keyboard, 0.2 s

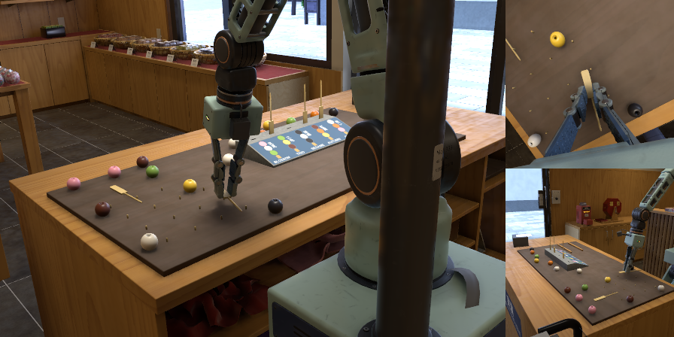R -72 407 992, -15 97 17, 92 8 38, 14. Base. Camera 468, -2 35 94, 100 5 0

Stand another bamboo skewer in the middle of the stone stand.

> d17 r12 w11 k5 e8 j7 x14
